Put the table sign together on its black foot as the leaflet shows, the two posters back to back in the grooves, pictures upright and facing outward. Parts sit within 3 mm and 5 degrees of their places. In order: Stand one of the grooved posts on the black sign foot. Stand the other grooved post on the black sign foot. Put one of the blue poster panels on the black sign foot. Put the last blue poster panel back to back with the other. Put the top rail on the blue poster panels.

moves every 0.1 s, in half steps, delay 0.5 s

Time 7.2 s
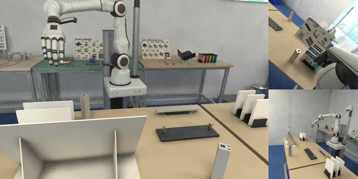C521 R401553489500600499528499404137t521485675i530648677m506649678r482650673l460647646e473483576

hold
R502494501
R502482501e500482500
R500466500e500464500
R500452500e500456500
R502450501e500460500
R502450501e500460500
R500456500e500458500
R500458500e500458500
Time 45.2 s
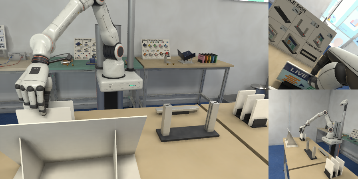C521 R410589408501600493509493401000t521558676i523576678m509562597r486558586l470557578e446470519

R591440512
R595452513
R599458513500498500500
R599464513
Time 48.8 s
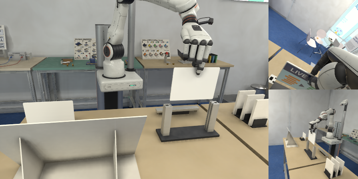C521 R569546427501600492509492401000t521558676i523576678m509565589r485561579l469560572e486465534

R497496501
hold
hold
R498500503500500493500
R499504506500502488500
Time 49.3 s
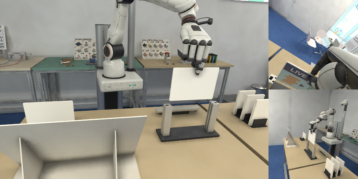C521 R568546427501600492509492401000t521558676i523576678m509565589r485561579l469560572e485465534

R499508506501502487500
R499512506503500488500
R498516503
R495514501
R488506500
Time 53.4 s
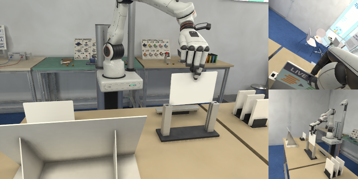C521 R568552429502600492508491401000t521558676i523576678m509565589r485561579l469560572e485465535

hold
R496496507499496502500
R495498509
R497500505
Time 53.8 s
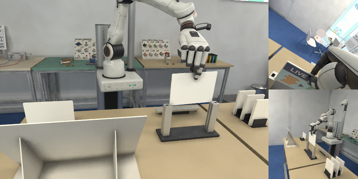C521 R568552429501600491507491401000t521558676i523576678m509565589r485561579l469560572e486465535

R498502499t507537483
R500504500501500498500
R499502502502500497500
hold
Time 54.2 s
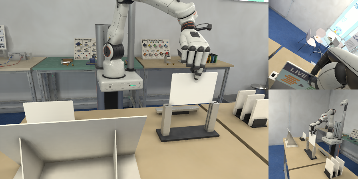C521 R568553429500600491508491401000t521558676i523576678m509565589r485561579l469560572e486465534

hold
R498520503
R498544503
R496562502
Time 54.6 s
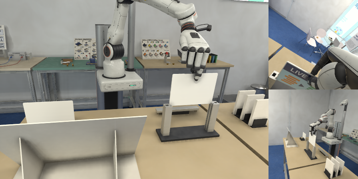C521 R569554429501600492508492401000t521558676i523576678m509565589r485561579l469560572e486465534

R497568501
R497572501
R496572502
R496572502498498499500
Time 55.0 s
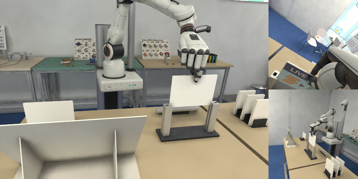C521 R569557429502600492508492401000t521558676i523576678m509565589r485561579l469560572e487465534

R496568502
R496556502
R499538502
R498518503
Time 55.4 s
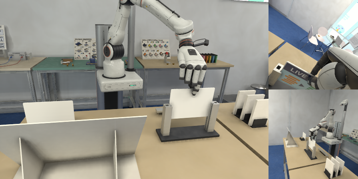C521 R569573429501600492508492401000t521558676i523576678m509565589r485561579l469560572e490467530

R496504502
hold
hold
R497496501t505528488i505472487
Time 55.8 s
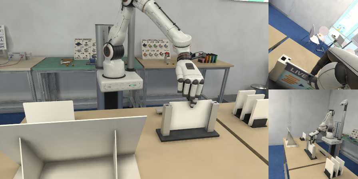C521 R569587429502600492508492401000t521558676i523576678m509565589r485561579l469560572e495470526

R497494501t502510497i502490497
R497492501t500499500i499500500
R496488502t499499500i499501500
R496472502t500498499i499501499
R495454501500502500500t500499499i500502499
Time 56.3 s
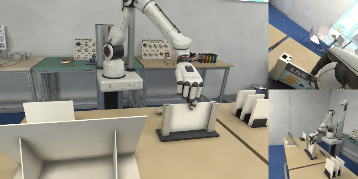C521 R569589429502600492508491401000t521558676i523576678m509565589r485561579l469560572e496471525

R474440501501514498500t500494500i499505500m500499503r500499502l500499502
R449438500501528498500t500488500i498512500m500496506l501496504
R422452498504542498500t500484501i498516501m500496508r500497508l500498504
R401468499504554498500t500486500i499514500m500501507r500498506l501498507
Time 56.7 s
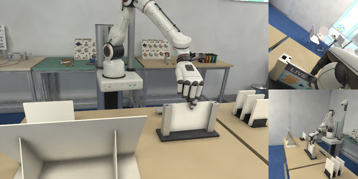C521 R569587429502600492508492401000t521556676i523578678m509565589r485561579l469560572e495470526

R390480497504560498500m500500506r501496506l501499505
R388486496505560499500t500496500r501498505l501500503
R390490497504560500500m500500503l501500502
R387492498504562500500m500500503r500500503l501500502
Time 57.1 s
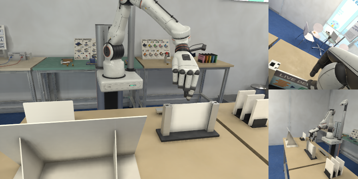C521 R562575429502600491494492401006t521547676i522586678m509562593r485560582l469557575e490467530

R387492498504562500500m500500503r499501502l500500502
R388494496506562501500m500500503r499501502l500500502
R390496497505560503500m500501503r500501502l500500502
R390498497505560503500
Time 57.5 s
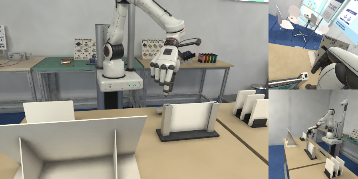C521 R538571428503600494452496413022t521536676i522597678m509561600r486556590l469556580e485465533

R387498498505562503500l501499501
R387500498505562503500
R389500499505562503500
R389502499505562503500
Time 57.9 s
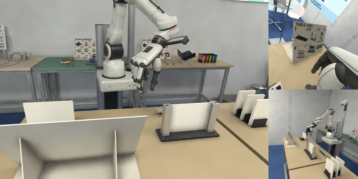C521 R512569428503600496415500448023t521535676i522598678m509561604r486557593l469556583e482465530

R388502496504562505500
R390502497504560505500
R387502498504562505500
R389502499504560505500
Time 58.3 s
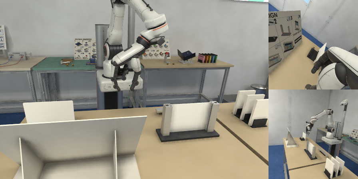C521 R491569427502600499401502486023t521535676i522598678m509562605r486557594l470555584e480466526

R389502499504560505500
R387502498504562505500
R387504498504562505500
R391506500504560505500
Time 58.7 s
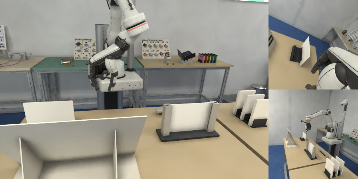C521 R467569427501600501405501532023t521535676i522598678m509562605r486557594l470555584e476469516

R389506499504560505500
R389508499502558504500
R400510501501554505500
R413512502501548505500
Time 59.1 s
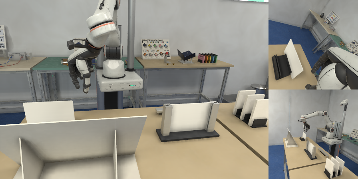C521 R443569426500600503430498571023t521535676i522598678m509562605r486557594l470555584e469475504

R434514500502536504500
R458514500501522503500
R481508500501510503500
hold
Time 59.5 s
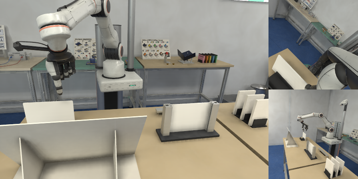C521 R419571426500600506468495594023t521535676i522598678m509562605r486557594l470555584e456485492

R501498503499500502500
hold
hold
hold
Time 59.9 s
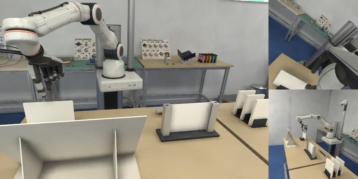C521 R407574425500600507492493599023t521535676i522598678m509562605r486557594l470555584e446495486

hold
R502498504
R505498503
hold
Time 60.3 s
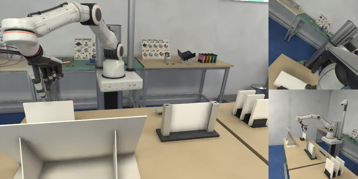C521 R407574425499600507492493599023t521535676i522598678m509562605r486557594l470555584e445496486

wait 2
R500516504t500504500i500496500
R500534507
R500548507500498500500t500504500i500496500
R500548504t500503500i500495500
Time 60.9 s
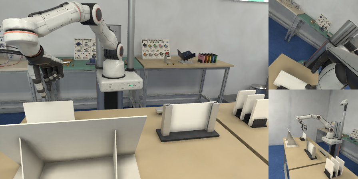C521 R407574425499600507492493599023t521535676i522598678m509562605r486557594l470555584e445495486

R501544503t500503500
R501530503t500503500i500495500
R502514504t500504500i500495500
Ri500495500
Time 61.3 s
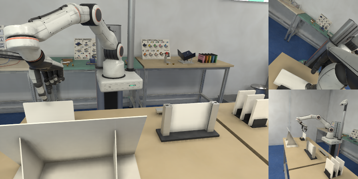C521 R407579426499600507492493599018t521539676i522595678m509562605r486557594l470555584e445496485

Rt500503500i500495500
Rt500504500i501495500
Ri501495500
Rt500504500i501495500
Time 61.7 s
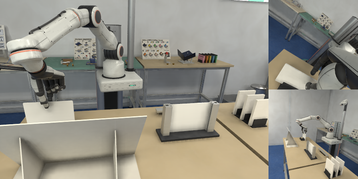C521 R407588426499600508491492599012t521542676i522589678m509562605r486557594l470555584e445498484

Rt499504500i500495500
Ri500495500
Rt500504500i501495500
Rt500504500i500496500
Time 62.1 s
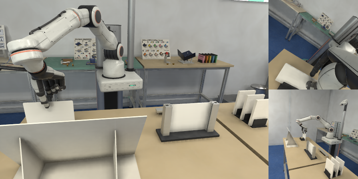C521 R407588426499600507491493599005t522547676i523583678m509562605r486557594l470555584e445498484

Rt500504500i500497500
Rt501505498i501492497
Rt502519493i504478491m500500496r500501497l500501497
Rt504533486i507466483m500499495r500500496l501500496
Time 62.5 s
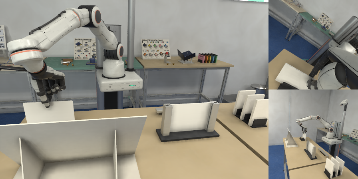C521 R407588426499600507491493599000t521551676i523577679m509562605r486557594l470555584e445498484

Rt505538483i508463481r500500496l501501496
Rm500500495r499500496l501501496
R501494503m500500495r499500496
R501476503r500501496l500501497
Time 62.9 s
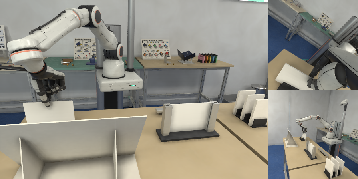C521 R407588426499600507491493599000t521553676i523574678m509562605r486557594l470555584e445498484

R502452501m500500496r500501496l500501497
R509428501498496499500m500500496r500501496l500501497
R521414503498488499500
R545412503500476500500m500501496r500501497l500501497
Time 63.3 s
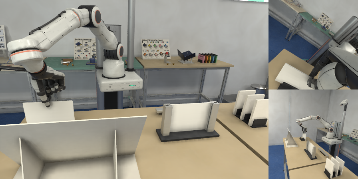C521 R407588426499600507491493599000t521555676i524573678m509562599r486557588l470557579e445498484

R568420503501464498500
R585432502499456497500r499502498l500501498
R594440503499450497500m500501498r499502498
R598450503499446497500
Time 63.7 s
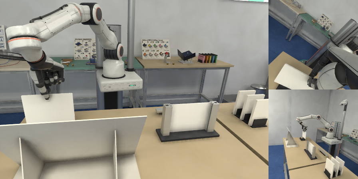C521 R408576426500600506489494599000t521555676i524573678m509562593r486558583l470558575e446495486

R600458504499446497500
R603464503499444497500
R606466503498442496500
R606470503498442496500
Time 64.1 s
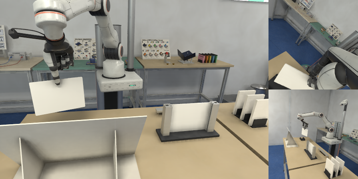C521 R424560426500600505460496592000t521555676i524573678m509563590r486559581l469559573e456484494

R603474503498444496500
R606476503497442498500
R606478503495442497500
R607480504496442495500
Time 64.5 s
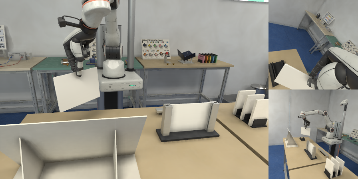C521 R446551426500600504425497567000t521555676i524573678m509564589r486560580l469560572e467474506

R603482503497442498500
R606482503497440498500
R607482501495440497500
R607484501495440497500
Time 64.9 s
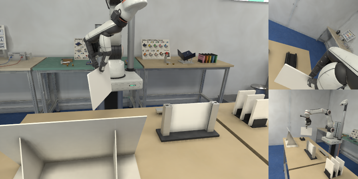C521 R470546426499600502404499527000t521555676i524573678m509564589r486560580l469560572e475469517

R606486503497440498500
R604486502497440498500
R604486502495442497500
R607488501495440497500
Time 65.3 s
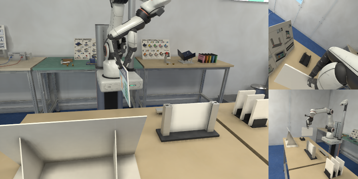C521 R496542426499600499403499477000t521555676i524573678m509564589r486560580l469560572e479465529

R605490500497440498500
R602492501497442498500
R605492500495440497500
R604496502497440498500
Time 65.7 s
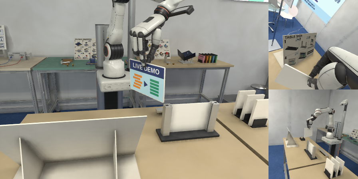C521 R517540426499600498420498440000t521555676i524573678m509564589r486560580l469560572e480464533

R602500501497440498500
R594506498497446498500
R580512499497454498500
R554520500497468498500
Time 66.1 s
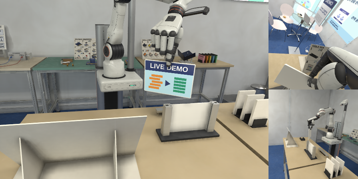C521 R541539426499600496454496411000t521555676i524573678m509564589r486560580l469560572e482464536

R529522499498482496500
R508514498499492495500
hold
hold
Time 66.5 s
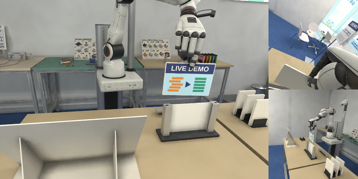C521 R564540426499600494496494400000t521555676i524573678m509564589r486560580l469560572e485465534

hold
R497498501
hold
R495498501
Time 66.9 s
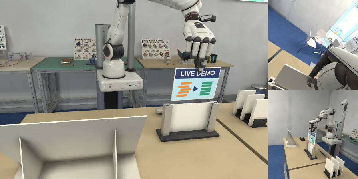C521 R570544426501600493509493401000t521555676i524573678m509564589r486560580l469560572e487466533

R493498500
R493496500
R496496500
hold
hold
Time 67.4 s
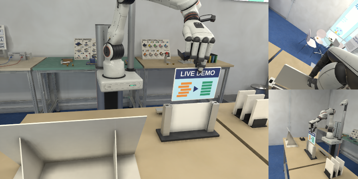C521 R570544426501600492508492401000t521555676i524573678m509564589r486560580l469560572e487466533

R496500502499500495500
R493504503499502490500
R492508505499504490500
R494514506499504490500
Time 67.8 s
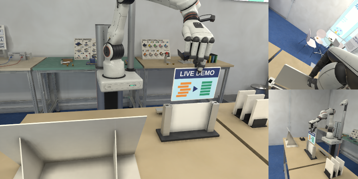C521 R570544425501600492508492401000t521555676i524573678m509564589r486560580l469560572e486466533

R495516504
R495514501499500497500
R491508499
R485500498
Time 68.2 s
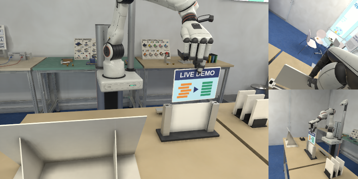C521 R569545426506600492507492401000t521555676i524573678m509564589r486560580l469560572e485465534

R488496497
R494498499499502502500
R498498496
R499498495501500503500
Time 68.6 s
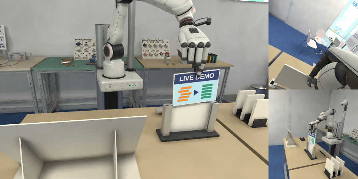C521 R569548426509599491505491401000t521555676i524573678m509564589r486560580l469560572e484465535

R496498495501498503500
R498498496498498503500
R499500497498498503500
R501500498500498504500
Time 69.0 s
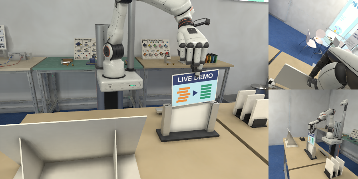C521 R568548425509599491505490401000t521555676i524573678m509564589r486560580l469560572e484465535

R499500506498498503500
R495498513
R494498510499498502500
R498498503
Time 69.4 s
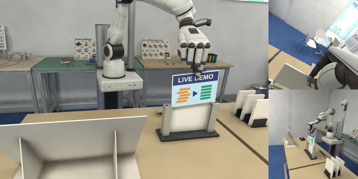C521 R568549424506599491506490401000t521555676i524573678m509564589r486560580l469560572e485465534

R499498497500504500500
R500496493500506500500
R499498495499504502500
R498500499
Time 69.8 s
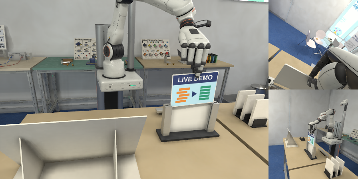C521 R568549425504599490507490401000t521555676i524573678m509564589r486560580l469560572e485465534

R499498506500498500500
R496496511500496500500
R495496509499496502500
R498498503
